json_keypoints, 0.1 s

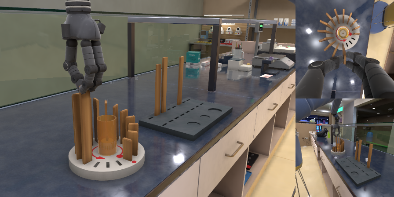R 698 341 257, -5 1 -100, -99 15 5, 2, tips 0 -13 176, 15 11 178, -15 12 178. Base. Camera 222 863 423, 46 -84 -28, -87 -49 2
{"arm": {"points": [703.3, 339.4, 377.0, 708.9, 339.3, 256.6, 687.0, 342.5, 257.6], "thumb": [0.0, -13.0, 175.9], "index": [15.2, 11.4, 177.7], "middle": [-15.2, 12.0, 177.5]}, "base": [0.0, 0.0, 0.000]}

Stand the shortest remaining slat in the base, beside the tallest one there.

{"arm": {"points": [704.1, 339.6, 373.2, 708.6, 339.6, 252.9, 688.8, 342.6, 253.8], "thumb": [0.0, 4.4, 167.8], "index": [15.2, -2.3, 172.0], "middle": [-15.2, -1.6, 172.0]}, "base": [0.0, -0.1, 0.000]}
